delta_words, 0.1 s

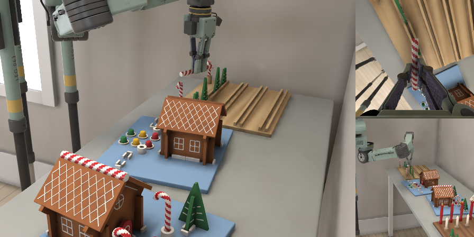R 70 336 1155, 0 100 0, 67 0 -74, 13. Base. Camera 474, 1 40 91, 100 -3 0

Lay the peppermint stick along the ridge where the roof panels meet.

R left 4 up 14 near 49 cw 11 close 3 B500500500
